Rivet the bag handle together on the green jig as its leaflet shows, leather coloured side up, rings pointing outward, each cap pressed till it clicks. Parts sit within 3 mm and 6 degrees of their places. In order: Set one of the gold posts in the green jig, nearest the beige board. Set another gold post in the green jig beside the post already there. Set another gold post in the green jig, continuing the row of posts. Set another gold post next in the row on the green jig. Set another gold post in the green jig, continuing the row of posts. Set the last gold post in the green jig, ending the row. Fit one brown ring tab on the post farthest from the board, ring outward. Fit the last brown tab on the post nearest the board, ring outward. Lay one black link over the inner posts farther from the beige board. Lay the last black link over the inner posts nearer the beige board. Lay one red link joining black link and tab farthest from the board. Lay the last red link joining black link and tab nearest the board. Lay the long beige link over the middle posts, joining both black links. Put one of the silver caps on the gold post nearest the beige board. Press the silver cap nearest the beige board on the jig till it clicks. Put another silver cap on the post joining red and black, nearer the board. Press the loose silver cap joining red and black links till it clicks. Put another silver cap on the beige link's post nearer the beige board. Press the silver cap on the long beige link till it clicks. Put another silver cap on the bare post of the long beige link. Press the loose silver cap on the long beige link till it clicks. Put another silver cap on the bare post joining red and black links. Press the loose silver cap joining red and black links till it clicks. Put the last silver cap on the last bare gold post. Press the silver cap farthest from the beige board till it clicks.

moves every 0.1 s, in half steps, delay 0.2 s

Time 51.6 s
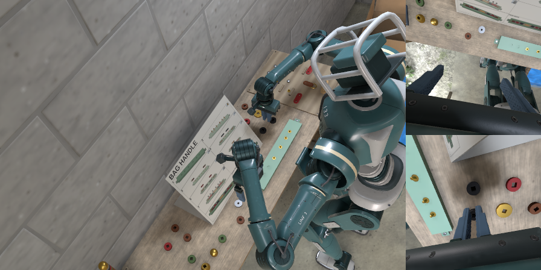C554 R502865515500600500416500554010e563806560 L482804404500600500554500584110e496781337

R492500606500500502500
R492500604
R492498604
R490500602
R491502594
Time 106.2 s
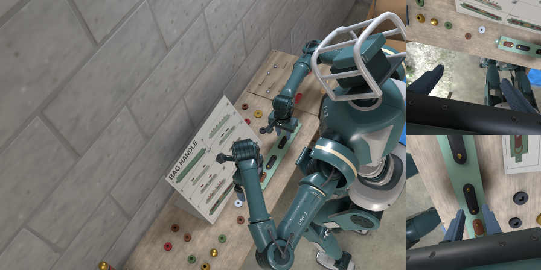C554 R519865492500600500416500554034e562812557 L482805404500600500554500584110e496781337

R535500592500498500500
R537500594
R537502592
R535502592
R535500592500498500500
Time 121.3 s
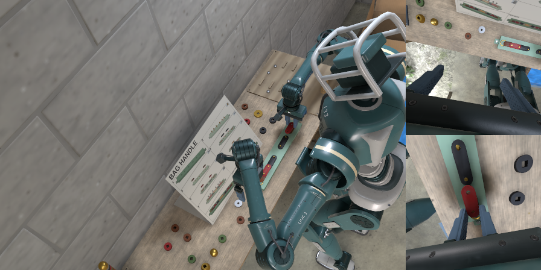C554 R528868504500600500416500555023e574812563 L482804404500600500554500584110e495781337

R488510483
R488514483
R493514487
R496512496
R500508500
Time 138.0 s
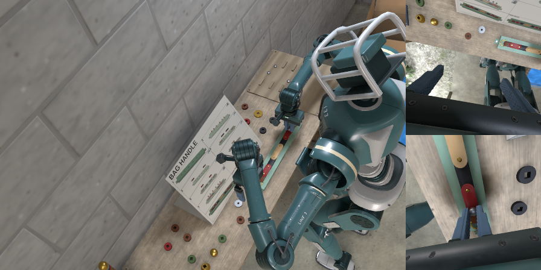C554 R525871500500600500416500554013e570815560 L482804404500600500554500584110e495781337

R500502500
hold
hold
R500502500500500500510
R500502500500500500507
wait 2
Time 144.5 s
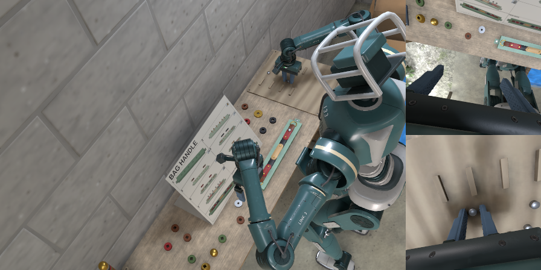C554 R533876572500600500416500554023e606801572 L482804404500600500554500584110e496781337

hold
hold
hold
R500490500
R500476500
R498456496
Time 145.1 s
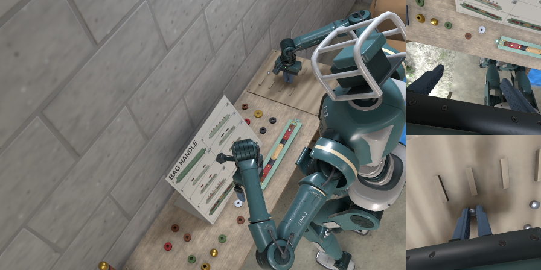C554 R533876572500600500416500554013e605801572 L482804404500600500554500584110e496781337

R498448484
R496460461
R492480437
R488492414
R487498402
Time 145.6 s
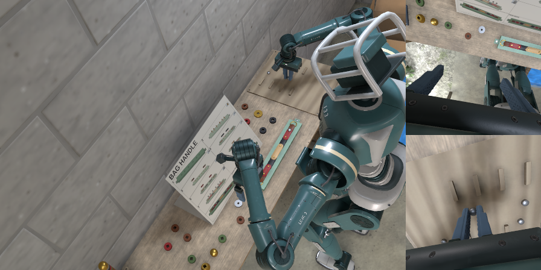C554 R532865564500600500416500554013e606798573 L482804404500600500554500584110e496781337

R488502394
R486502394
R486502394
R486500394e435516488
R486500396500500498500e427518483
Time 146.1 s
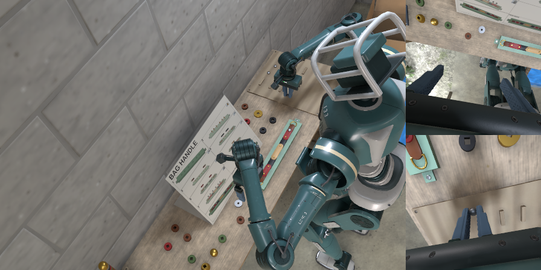C554 R528865536500600500416500554013e594803571 L482804404500600500554500584110e496781337

R484500396
R486502394
R486502396
R487504406
R490506421
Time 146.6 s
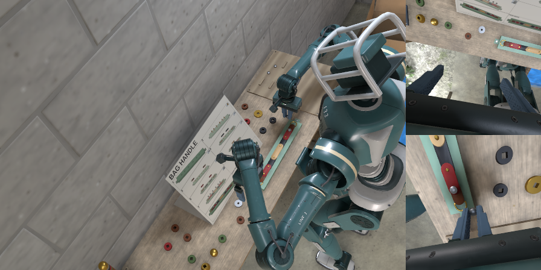C554 R524865507500600501416500554013e573810564 L482804404500600500554500584110e495781337

R493514451
R496520476
R499514492
hold
hold
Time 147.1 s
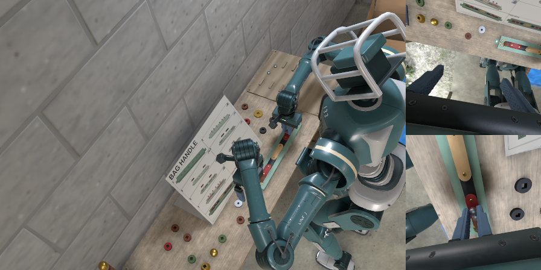C554 R522868495500600500416500554013e564814557 L482804404500600500554500584110e495781337

R497500494
R491502487
R491508487
R493512489
R495512493
R498508496
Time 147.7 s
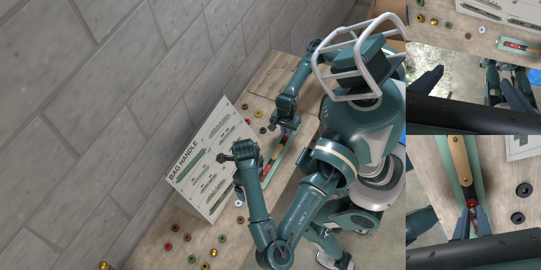C554 R520869493500600500416500554013e562815555 L482804404500600500554500584110e495781337

R500508498
R500506500
R500504500
hold
hold
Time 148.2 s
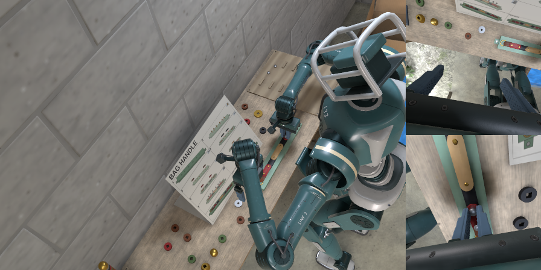C554 R520871492500600500416500554013e562816554 L482804404500600500554500584110e495781337

R500502500500500500510
R500502500500500500506
hold
hold
R500496500
R500490500
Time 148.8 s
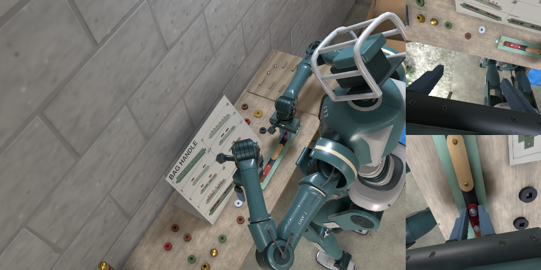C554 R520872492500600500416500554019e562816554 L482805404500600500554500584110e495781337

R500486500
R500486500
R500488500
hold
hold
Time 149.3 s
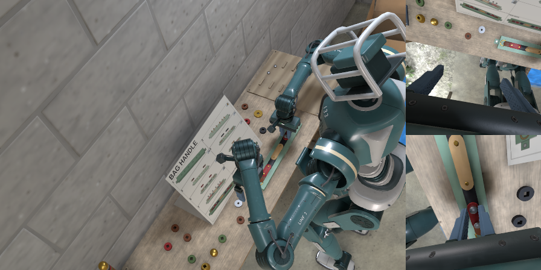C554 R520869492500600500416500554019e561815555 L482804404500600500554500584110e495781337

R500500500500500500480
hold
hold
hold
hold
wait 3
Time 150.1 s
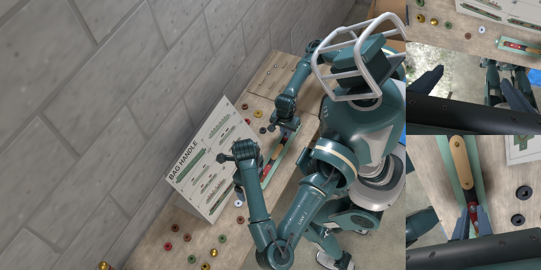C554 R520868492500600500416500554006e561815555 L482804404500600500554500584110e495781337

R500502500
R500506500
R500512500
R500516500
R500520500
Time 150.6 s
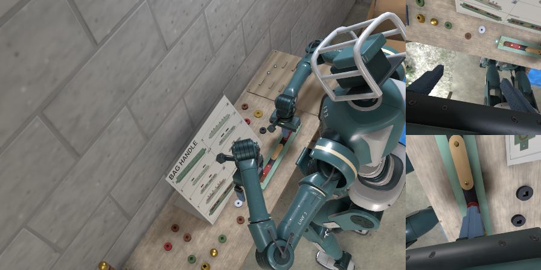C554 R520869492500600500416500554000e561815554 L482804404500600500554500584110e495781337

R500528500
R500532500
R502534502
hold
hold
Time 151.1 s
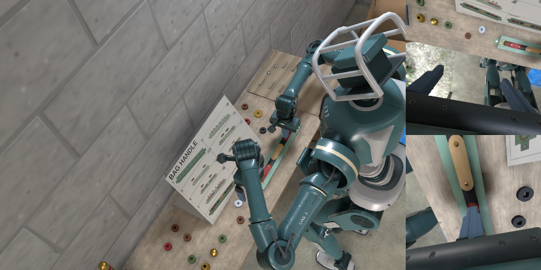C554 R520870492499600500416499554000e562815554 L482804404500600500554500584110e496781337

hold
R502516502
R502500502500500498525
R502490502
R505480507
R514476523
R526480545
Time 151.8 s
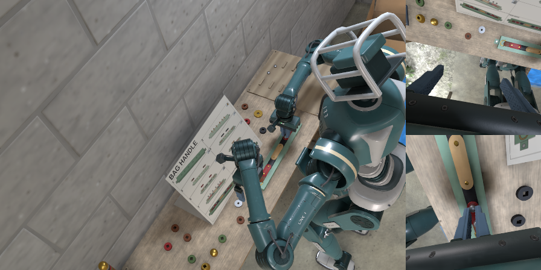C554 R520868492500600500416500554014e561815555 L482805404500600500554500584110e495781337

R540488566
R548496581
R552502587
R554502590
R554500590
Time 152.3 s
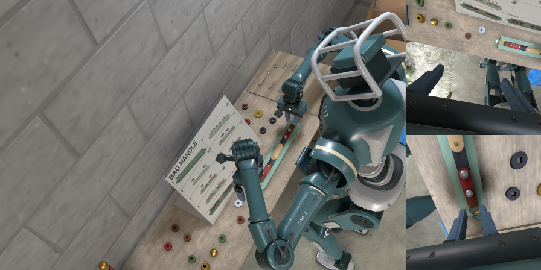C554 R530865508500600500416500554025e575810564 L482804404500600500554500584110e495781337

R552500589
R552502589
R552502587
R552500589
R552500589
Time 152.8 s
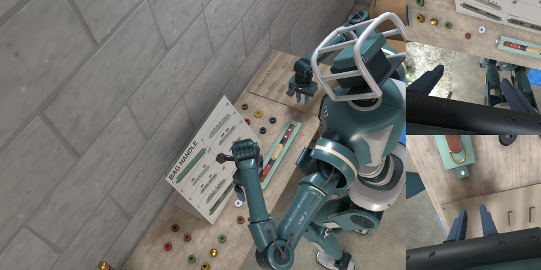C554 R546865535500600500416500554025e611799572 L482804404500600500554500584110e495781337

R552500589
R552500589500500500500
R552500589
R550502587
R545504575
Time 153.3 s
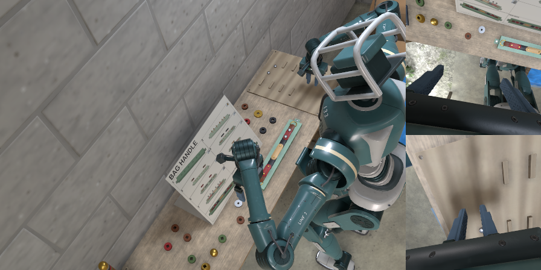C554 R561865560500600500416500554025e633789568 L482804404500600500554500584110e495781337

R534510560
R521516536
R509522515
R502516504
hold
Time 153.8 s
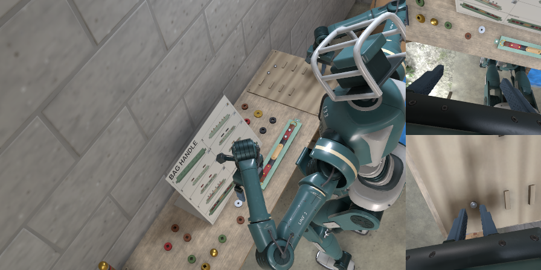C554 R569867573500600500416500554025e639786565 L482804404500600500554500584110e495781337

hold
R500508500
R498518500
R498528500
R498530500
R500522500
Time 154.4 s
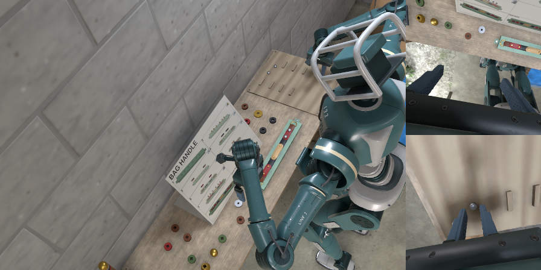C554 R569871574500600500416501554025e637788566 L482804404500600500554500584110e495781337

R500512500
R500506500
hold
R500502500500500502475
hold
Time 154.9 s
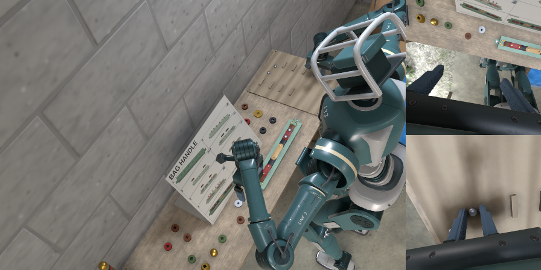C554 R569875574500600500416500554025e636789567 L482804404500600500554500584110e495781337

hold
hold
hold
hold
R500490500
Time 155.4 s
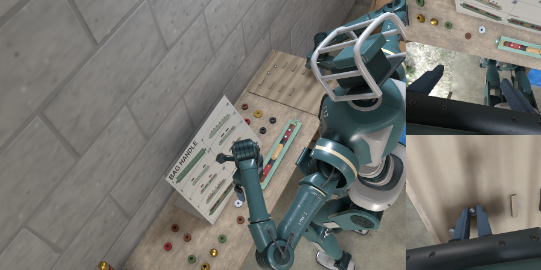C554 R569875574500600500416500554014e636789566 L482804404500600500554500584110e495781337

R500476498
R497456494
R491448485
R479462464500500498500
R467482443
R455494423
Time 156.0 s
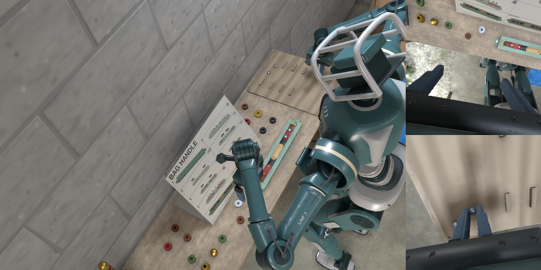C554 R568867572499600500416500554013e638787566 L482804404500600500554500584110e495781337

R448498411e440522522
R445500408e429524523
R445500408e422534518
R447502406e414540514
R447500406
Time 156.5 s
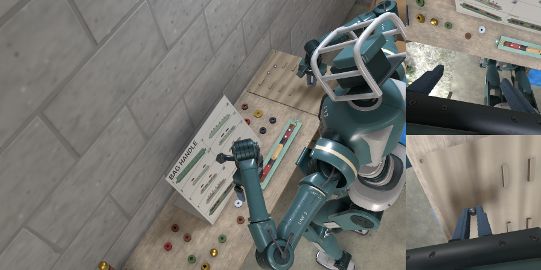C554 R553865549500600500416500554013e621794571 L482804404500600500554500584110e495781337

R445498408
R447500408
R445502406
R445500406
R447500408
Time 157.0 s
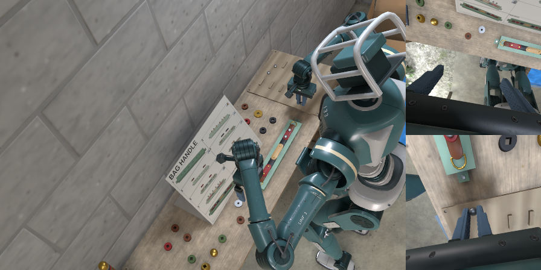C554 R538865523500600500416500554013e593806570 L482804404500600500554500584110e495781337

R447500408
R447500408
R446500410e403514442
R450502419
R459506430498500500500
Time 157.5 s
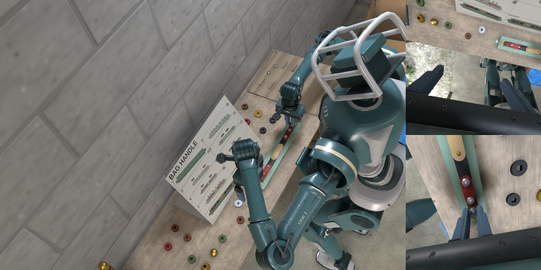C554 R523865498500600500416500554013e564813557 L482804404500600500554500584110e495781337

R472514453
R486520477
R497514494
hold
hold
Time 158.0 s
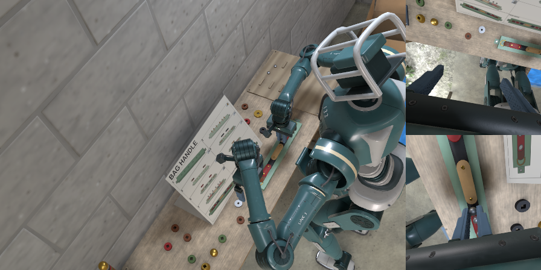C554 R515868485500600500416500554013e554815549 L482804404500600500554500584110e495781337

R500500500
R498500498
R493504489
R490506483
R491510485
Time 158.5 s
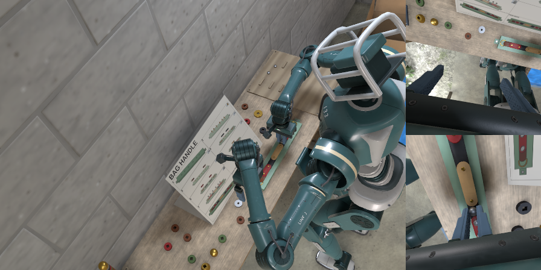C554 R514869484500600500416500554013e554816548 L482804404500600500554500584110e495781337

R495512491
R496512496
R498510498
hold
hold
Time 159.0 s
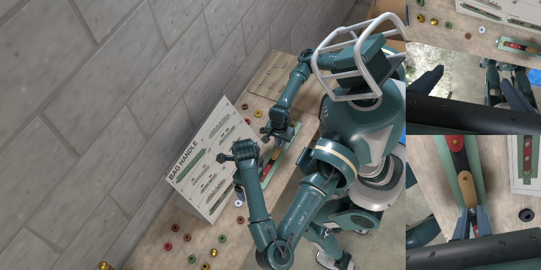C554 R513871481500600500416500554013e552817545 L482804404500600500554500584110e495781337

hold
R500502500500500500510
R500502502500500500506
hold
R500500500
R500496498
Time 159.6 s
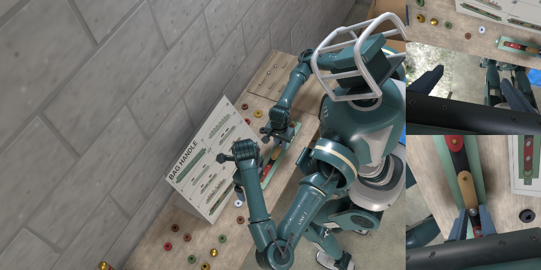C554 R513872482500600500416500554019e553817546 L482804404500600500554500584110e495781337

R500490500
R500486500
R500484500
R500488500
hold
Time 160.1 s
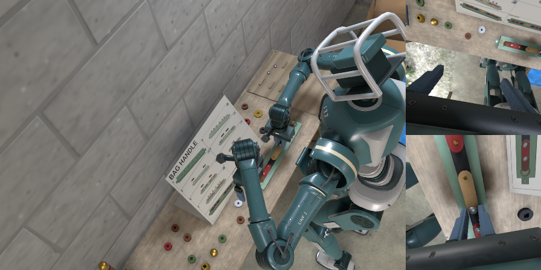C554 R513870481500600500416500554019e552817546 L482804404500600500554500584110e495781337

hold
R500500500500500500480
hold
hold
hold
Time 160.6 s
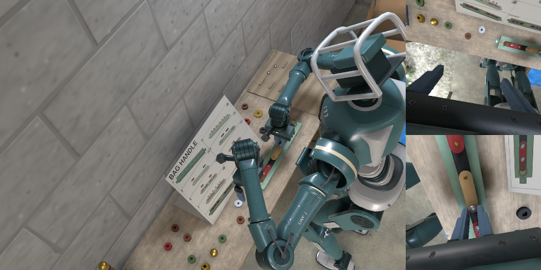C554 R513868481500600500416500554007e552816546 L482804404500600500554500584110e495781337

hold
R500506500
R500512500
R500516500
R500520500
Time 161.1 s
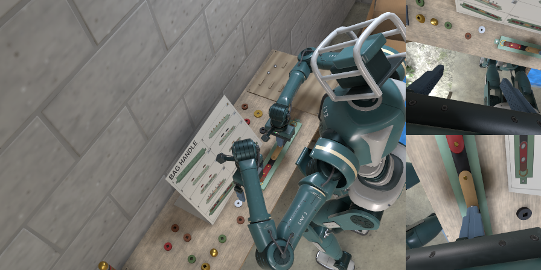C554 R513869481500600500416500554000e552816546 L482804404500600500554500584110e495781337

R500528500
R500532500
R500534500500500498500
hold
hold
